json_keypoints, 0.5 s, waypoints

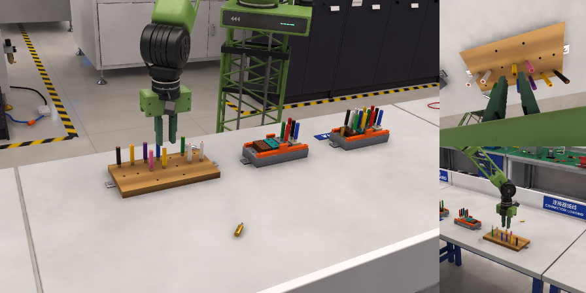R 1025 -81 86, 0 0 -100, 62 -78 -1, 22. Base. Camera 1939 210 583, -87 -15 -46, -20 98 6
{"arm": {"points": [1025.6, -81.8, 205.8, 1011.9, -65.0, 85.9, 1038.2, -97.8, 85.7]}, "base": [0.0, 0.0, 0.000]}

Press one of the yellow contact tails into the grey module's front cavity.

{"arm": {"points": [1027.3, -84.8, 167.0, 1021.6, -76.6, 47.0, 1034.1, -92.3, 47.0]}, "base": [0.0, -0.1, 0.000]}
